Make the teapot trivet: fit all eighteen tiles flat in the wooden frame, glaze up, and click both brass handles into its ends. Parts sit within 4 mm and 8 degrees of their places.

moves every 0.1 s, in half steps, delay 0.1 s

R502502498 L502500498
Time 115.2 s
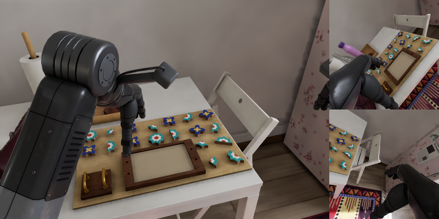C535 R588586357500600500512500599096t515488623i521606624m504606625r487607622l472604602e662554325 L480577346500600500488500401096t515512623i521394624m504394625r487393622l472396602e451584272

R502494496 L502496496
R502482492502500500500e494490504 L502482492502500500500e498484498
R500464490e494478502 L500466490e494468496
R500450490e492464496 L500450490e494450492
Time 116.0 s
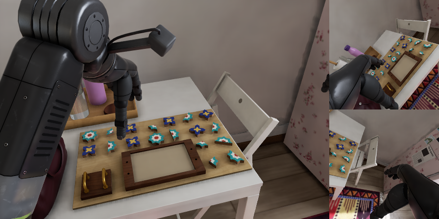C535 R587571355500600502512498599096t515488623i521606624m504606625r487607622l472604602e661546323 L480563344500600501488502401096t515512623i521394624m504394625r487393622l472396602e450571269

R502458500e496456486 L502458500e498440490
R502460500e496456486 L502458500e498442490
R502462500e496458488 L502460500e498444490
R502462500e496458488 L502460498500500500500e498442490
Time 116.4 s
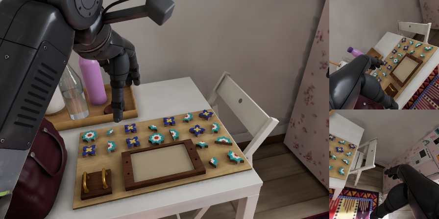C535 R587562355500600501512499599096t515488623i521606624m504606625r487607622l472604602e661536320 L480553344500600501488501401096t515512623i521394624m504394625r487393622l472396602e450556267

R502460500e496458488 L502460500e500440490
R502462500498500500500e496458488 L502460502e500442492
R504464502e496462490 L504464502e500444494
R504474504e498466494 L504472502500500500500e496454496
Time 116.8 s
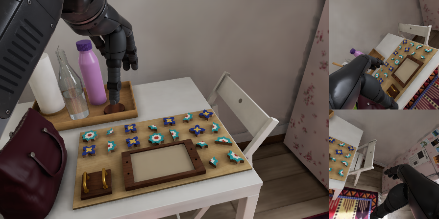C535 R588554356501600500512500599096t515488623i521606624m504606625r487607622l472604602e660528318 L480545345500600501488501401096t515512623i521394624m504394625r487393622l472396602e449545265

R502486504e498478498 L504484504498500500500e496468500
R502500502 L502496504
R502506502498500500500 L502504502
hold
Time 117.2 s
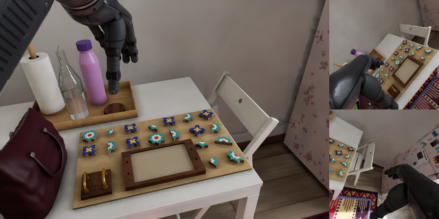C535 R588552357501600500512500599096t515488623i521606624m504606625r487607622l472604602e660526318 L480544346500600500488500401096t515512623i521394624m504394625r487393622l472396602e449542265

hold
hold
hold
B506504506
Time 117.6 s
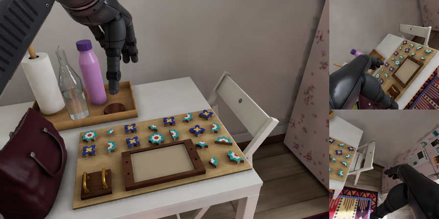C535 R588552357501600500512500599096t515488623i521606624m504606625r487607622l472604602e660526318 L480543345501600500488500401096t515512623i521394624m504394625r487393622l472396602e449542265

B517510518
B531519532
B542526544
L494508514498500500500 B549531551
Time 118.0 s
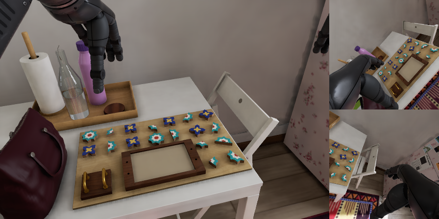C535 R578551364500600500506500600096t515488623i521606624m504606625r487607622l472604602e654526329 L471543347500600501494501400096t515512623i521394624m504394625r487393622l472396602e445542266

R498504504500500500500 B552534555
R500500496 B550533553
B545529549
B536522539
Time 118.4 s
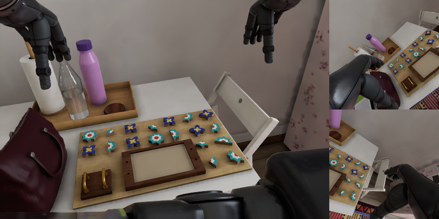C535 R544552388501600500489500599096t515488623i521606624m504606625r487607622l472604602e624526366 L442544353501600500511500401096t515512623i521394624m504394625r487393622l472396602e430542267

B524515526
B511507511
hold
hold
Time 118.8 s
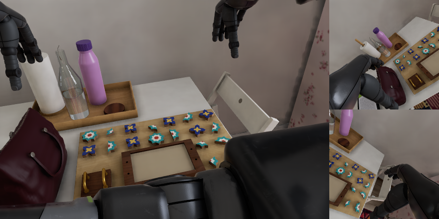C535 R535552393501600500485500599096t515488623i521606624m504606625r487607622l472604602e616525375 L434544353500600500515500401096t515512623i521394624m504394625r487393622l472396602e426541266

hold
hold
hold
R500502502
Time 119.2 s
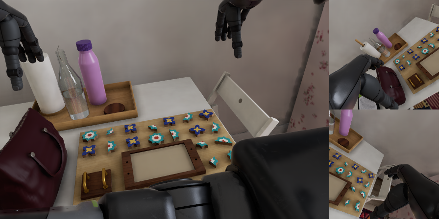C535 R535552392500600500485500599096t515488623i521606624m504606625r487607622l472604602e616526375 L435543352500600500515500401096t515512623i521394624m504394625r487393622l472396602e427541267

hold
hold
hold
hold
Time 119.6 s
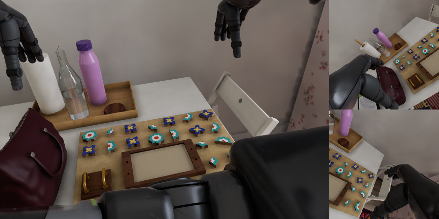C535 R535552392500600500485500599096t515488623i521606624m504606625r487607622l472604602e616526375 L435543352500600500515500401096t515512623i521394624m504394625r487393622l472396602e427541267

hold
L498506502
L496514506500500498500
L492526510500500496500e494516502
L488538514502500494500e492524502
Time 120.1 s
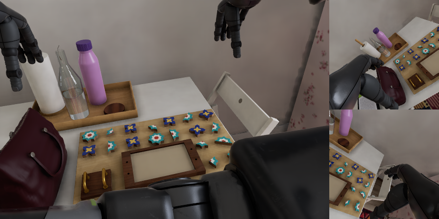C535 R535552392500600500485500599096t515488623i521606624m504606625r487607622l472604602e616526375 L434544353501600500515500401096t515512623i521394624m504394625r487393622l472396602e426542267

L484548520502502492500e490528504
L484558526502504492500e486536510
L486566532502504492500e484544516
L492578540502506492500e484550520
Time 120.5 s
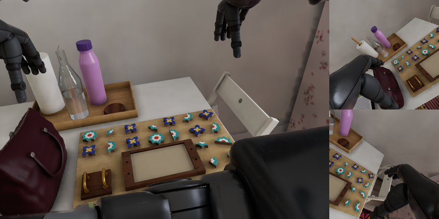C535 R535552392500600500485500599096t515488623i521606624m504606625r487607622l472604602e616525375 L431553357506600501514500401096t515512623i521394624m504394625r487393622l472396602e424548268

L500586546500508492500e484552528
L510592552500512492500e486550530
L522594556500514492500e486552536
L536598562502518494500e486554546
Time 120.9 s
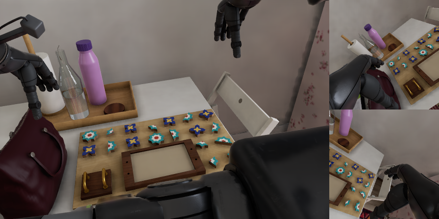C535 R535552392500600500485500599096t515488623i521606624m504606625r487607622l472604602e616526375 L431572368513599501507500400096t515512623i521394624m504394625r487393622l472396602e420561275

L550596566502520496500e490556554
L564596566502522496500e492552560
L576592564502526498500e496542560
L584582562504528502500e500530564
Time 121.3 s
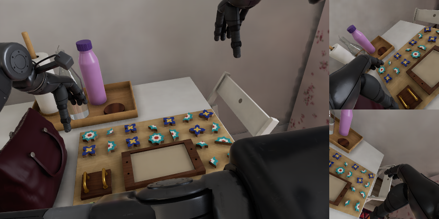C535 R535552392500600500485500599096t515488623i521606624m504606625r487607622l472604602e616525375 L441592381517599499492500400096t515512623i521394624m504394625r487393622l472396602e419572287

L592578558504530504500e504526570
L596572550504530506500e506518566
L598566540504530506500e510514566
L594560532504528508500e510508560
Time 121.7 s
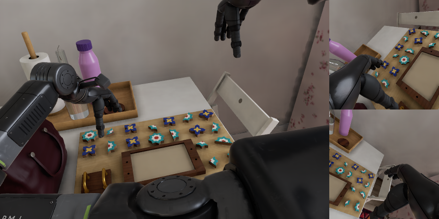C535 R535552392500600500485500599096t515488623i521606624m504606625r487607622l472604602e616525375 L457605392514599498474501403096t515512623i521394624m504394625r487393622l472396602e419576297

L590554528504528510500e512504560
L580546522504528510500e514500558
L572538514504524508500e512496546
L562534508504522508500e512492540
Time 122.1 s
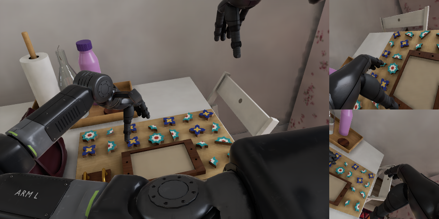C535 R535552392500600500485500599096t515488623i521606624m504606625r487607622l472604602e616525375 L474616398507600498455501411096t515512623i521394624m504394625r487393622l472396602e422577310

L552528504504518508500e510490534
L540522502504516506500e510492528
L530518500502510504500e506496518
L518510500502506504500e506496514
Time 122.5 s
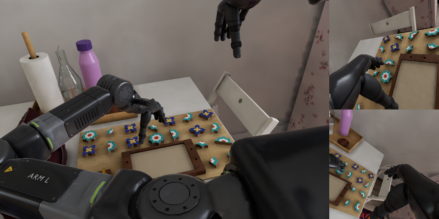C535 R535552392500600500485500599096t515488623i521606624m504606625r487607622l472604602e616525375 L485623399501600499442500418096t515512623i521394624m504394625r487393622l472396602e424575318

Le502498506
hold
hold
hold
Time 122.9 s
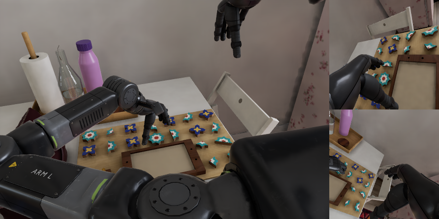C535 R535552392500600500485500599096t515488623i521606624m504606625r487607622l472604602e616525375 L487623400500600500441500419096t515512623i521394624m504394625r487393622l472396602e424575319

hold
L504502498
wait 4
Li499500500m500510500r500504501
Li497500500m500534493r500524499l501512505
Li495500500m501554471r501557481l505543504
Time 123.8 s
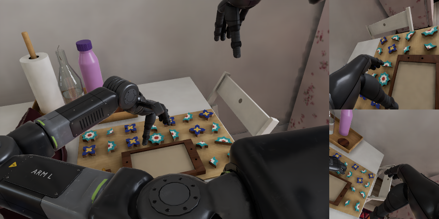C535 R535552392500600500485500599096t515488623i521606624m504606625r487607622l472604602e616525375 L487624399500600500441500419096t515512623i520394624m504401625r487396622l472396603e424575319

Li495500500m502548457r502558455l507562480
Lm502525463r502536452l505548456
Lr501510469l502520459
Lm500502493r501501490l500502478
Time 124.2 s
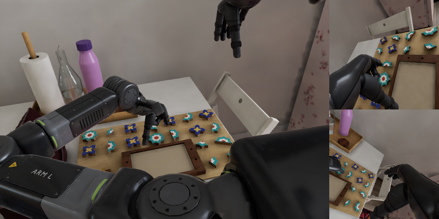C535 R535552392500600500485500599096t515488623i521606624m504606625r487607622l472604602e616525375 L487624399500600500441500419072t515512623i515395624m506456581r489460576l479462574e424575319

Lm500500495l501500495
Lm500500496r500500498l501500498
L502500500500502500500t500498501i500508502r500500495l500499497
L502506506500504500500t500493502i500513502l500499497
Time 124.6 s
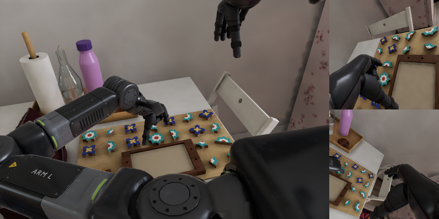C535 R535552392500600500485500599096t515488623i521606624m504606625r487607622l472604602e616525375 L487624399500600500441500419072t515512623i515395624m506456575r490460570l479462563e424575319

L500512514500508500500t500488501i500516501
L498526528500512500500t500487501i500512500
L496536542500514500500i500510500
L496558554500516500500i500505500
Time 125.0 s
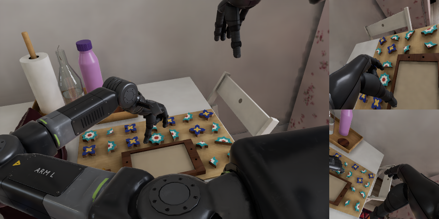C535 R535552392500600500485500599096t515488623i521606624m504606625r487607622l472604602e616525375 L486626402500600500437500422052t515501626i515412625m506456575r490460566l479461560e426577321

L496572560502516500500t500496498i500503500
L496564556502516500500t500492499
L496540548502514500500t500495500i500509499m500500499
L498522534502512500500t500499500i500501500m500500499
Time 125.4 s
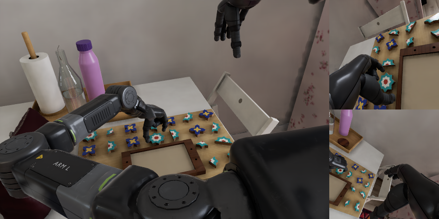C535 R535552392500600500485500599096t515488623i521606624m504606625r487607622l472604602e616525375 L485638414500600499429500430041t515493624i515417626m506456575r490460566l479461560e431583330

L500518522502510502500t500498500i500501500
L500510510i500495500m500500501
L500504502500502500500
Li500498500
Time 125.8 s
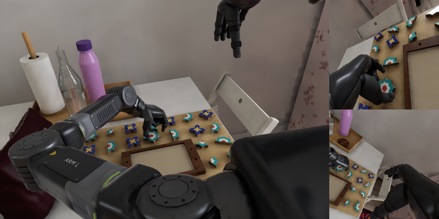C535 R535552392500600500485500599096t515488623i521606624m504606625r487607622l472604602e616525375 L484642420500600500424500435037t515489624i515419625m506456574r490460566l479461560e435586335

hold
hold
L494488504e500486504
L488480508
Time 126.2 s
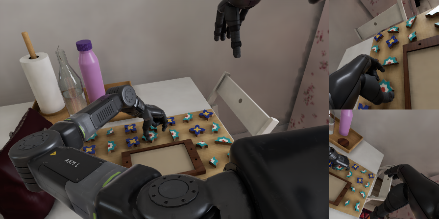C535 R535552392500600500485500599096t515488623i521606624m504606625r487607622l472604602e616525375 L484642419501600500424500435037t515489624i515418625m506456575r490460566l479461560e435586335

L478484514
L476504514500500502500
L476514514
L484516510
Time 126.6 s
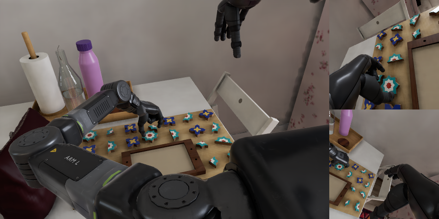C535 R535552392500600500485500599096t515488623i521606624m504606625r487607622l472604602e616525375 L480640422500600500424500435037t515489624i515418625m506456575r490460566l479461560e435584336

L492512504
hold
hold
hold
L502512500
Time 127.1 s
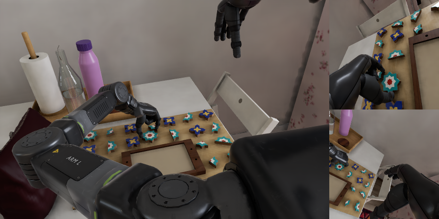C535 R535552392500600500485500599096t515488623i521606624m504606625r487607622l472604602e616525375 L478642423500600500424500435037t515489624i515418625m506456575r490460566l479461560e436585336

L502524500
L502530500
L502526498
L502516498
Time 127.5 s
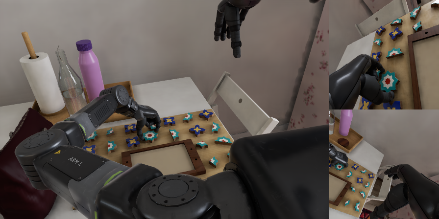C535 R535552392500600500485500599096t515488623i521606624m504606625r487607622l472604602e616525375 L478646424500600500424500435037t515489624i515418625m506456575r490460566l479461560e437588337

hold
hold
hold
Lt500495500i500505500
hold
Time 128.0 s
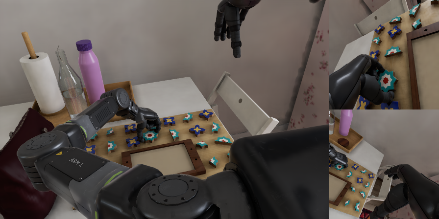C535 R535552392500600500485500599096t515488623i521606624m504606625r487607622l472604602e616525375 L478648424500600500424500435035t515488624i515419625m506456575r490460566l479461560e437588337

Lt500495500i500505500
Lt500496500i500505500
Lt500499500i500502500
Lt500495499i500506499m500500498r500499499l500500499
Lt501491499i501510499m500500497r500500497l501500497
Lm500500497
L502496498t500489499i501510499m500500497r500500497l501499497
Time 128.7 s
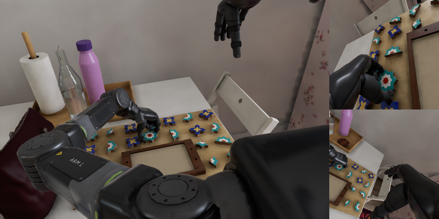C535 R535552392500600500485500599096t515488623i521606624m504606625r487607622l472604602e616525375 L478648424500600500424500435029t515484624i515424625m506456572r490460564l479461558e437588337

L502488498m500500497r500500497
L502476496500498500500m500500497r500500497l500500498
L502466492500492500500i501510498m500500497r500500497l500500498
L504460480500484500500
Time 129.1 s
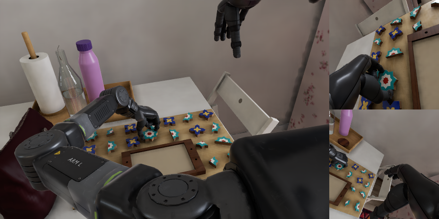C535 R535552392500600500485500599096t515488623i521606624m504606625r487607622l472604602e616525375 L478645423500600500425500434029t515484624i515424625m506456569r490460561l479460555e436587336

L506460460500472500500m500500497r500499497l500499498
L508468438500464500500e456464442
L510484418500460500500t501489499m500500497l500499498e456468432
L510496408500460500500i501510499r499499499
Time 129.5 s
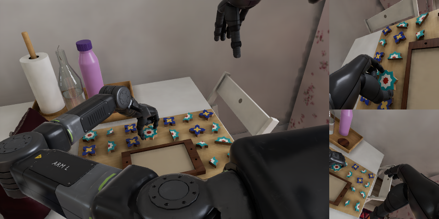C535 R535552392500600500485500599096t515488623i521606624m504606625r487607622l472604602e616525375 L479637412499600500442500418029t515484624i515424625m506456565r490459557l479459552e428580325

L510498404500460500500
L510504408500460500500m500499499r500499499l500499499
L510508420498460500500
L508512440498464498500
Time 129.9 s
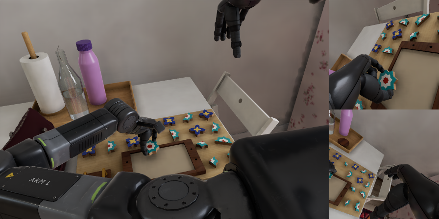C535 R535552392500600500485500599096t515488623i521606624m504606625r487607622l472604602e616525375 L480638396499600501464500407029t515483625i515424625m506456563r490458557l478458551e423579314

L506512460500468498500r499498499
L504510476500478500500
hold
hold
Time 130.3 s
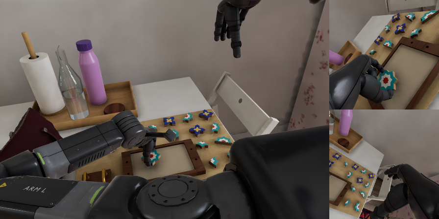C535 R535552392500600500485500599096t515488623i521606624m504606625r487607622l472604602e616525375 L481639388500600500482500402029t515483625i515424625m506455563r490457556l478458551e422580309

hold
L504508498
L502516498500500498500
L502520496
L502518498
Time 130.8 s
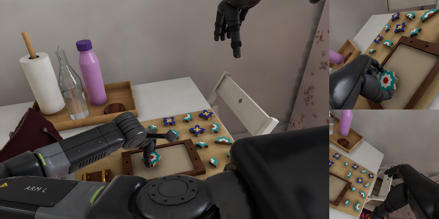C535 R535552392500600500485500599096t515488623i521606624m504606625r487607622l472604602e616525375 L481641388501600500482500402029t515483625i515424625m506455563r489457556l478458551e422581308

L502514498
L502512500
L502508498
L502506498
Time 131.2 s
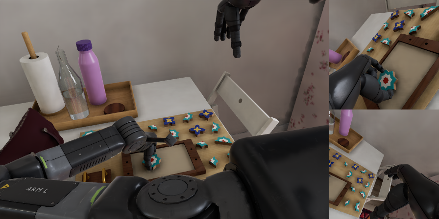C535 R535552392500600500485500599096t515488623i521606624m504606625r487607622l472604602e616525375 L481644388501600500482500402029t515483625i515424625m506455563r489457556l478458551e422581309

hold
hold
hold
Lt500495499i500506499
Lt499500500i500501500
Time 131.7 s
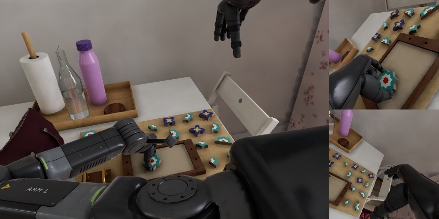C535 R535552392500600500485500599096t515488623i521606624m504606625r487607622l472604602e616525375 L481645388501600500482500402030t515484625i515423625m506455563r489457556l478458551e422582309

Lt500501500i500499500
Lt500501500i500498500
Lt500502500i500498500
Li500498500
Lt500502500
Lm500501504r500501502l500501501
L502496500m500500506r500502506l501502505
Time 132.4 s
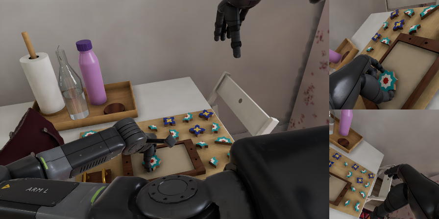C535 R535552392500600500485500599096t515488623i521606624m504606625r487607622l472604602e616525375 L481645388501600500482500402034t515487625i515420625m506456564r490457556l478458551e422582309

L502484498t500499500m500500506r500502504l500502504
L502472498t500499500m500500506r501503504l501502506
L502462498m500501505r501502504
L502468500l501500504
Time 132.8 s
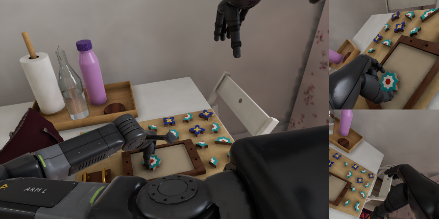C535 R535552392500600500485500599096t515488623i521606624m504606625r487607622l472604602e616525375 L481640388501600500482500402034t515487625i515420625m506456572r490461562l479461558e422580308

L502482500m500500502r500500502l500500502
L502496498r500500502l500500501
Lr500499501
Lr500499501
hold
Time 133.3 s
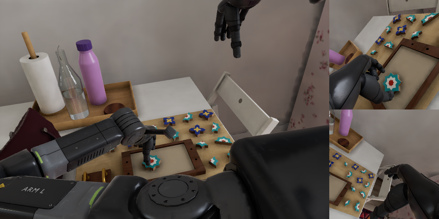C535 R535552392500600500485500599096t515488623i521606624m504606625r487607622l472604602e616525375 L481637388501600500482500402034t515487625i515420625m506456574r491460565l479461559e421579308

Lt500503500i500496500
Lt500510501i500488501
Lt500519500i500482500
Lt501521498i501482498
Lt501515497i501487497
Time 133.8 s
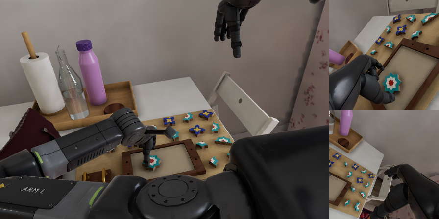C535 R535552392500600500485500599096t515488623i521606624m504606625r487607622l472604602e616525375 L481637388501600500482500402050t515497625i515408626m506456574r491460566l479461559e421579308

Lt500508498
hold
Li500499500
hold
Lt500497501i500502501
L506502500500496500500t500488502i499513502
